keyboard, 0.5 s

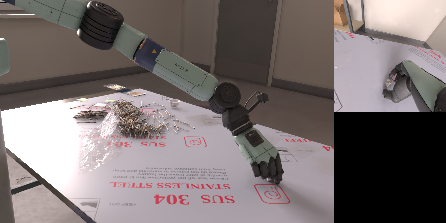R 285 429 793, 32 93 15, 42 0 -91, 23, tips 15 20 124, 15 73 125, 6 44 74, -10 40 66, -21 39 59. Camera 893, 1 31 95, 100 -3 0

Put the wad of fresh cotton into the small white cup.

> r9 x20 thumb 0 10 0 index 1 -12 0
